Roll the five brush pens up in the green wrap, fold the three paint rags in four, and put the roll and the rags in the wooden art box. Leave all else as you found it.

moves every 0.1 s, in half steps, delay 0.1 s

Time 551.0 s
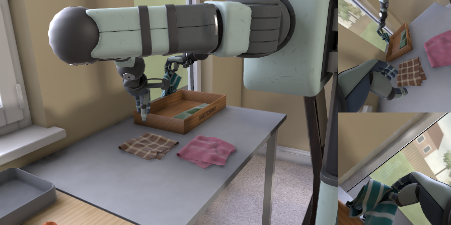C519 R496582619460587527428451550000t512536602i516549605m503548605r489543602e572511553 L478577470500600510497510401040t512487604i518434605m503435606r490434602e464511375

R531520473
R535518471
R535518469
R535520471
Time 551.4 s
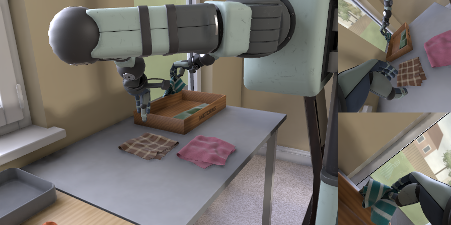C519 R502586614460587527428451550000t512536602i516549605m503548605r489543602e575509554 L478577470500600510497510401040t512487604i518434605m503435606r490434602e464511375

R531520475
R531522475
R531524475498500498500e518504503
R531524475498500496500e516506504
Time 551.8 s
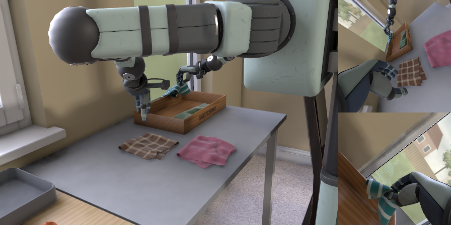C519 R509591609460587527428451550000t512536602i516549605m503548605r489543602e579509555 L478577470500600510497510401040t512487604i518434605m503435606r490434602e464511375

R531524477498500496500
R529524477496500496500
R527526477
R527528477498500496500
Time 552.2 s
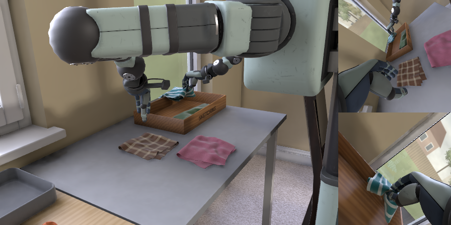C519 R516596604462589525427455551000t512536602i516549605m503548605r489543602e583509556 L478577470500600510497510401040t512487604i518434605m503435606r490434602e464511375

R527530477496500494500
R525528479496500494500
R523528481496500494500
R521526483496500494500
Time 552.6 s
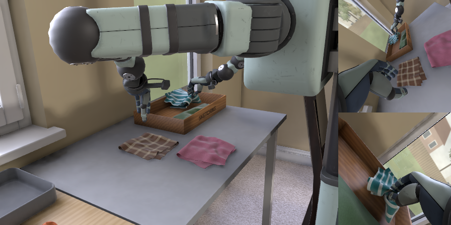C519 R522603600466591523425459552000t512536602i516549605m503548605r489543602e584511556 L478577470500600510497510401040t512487604i518434605m503435606r490434602e464511375

R518524485496500494500
R514518488
R510512490498500498500
R508506494
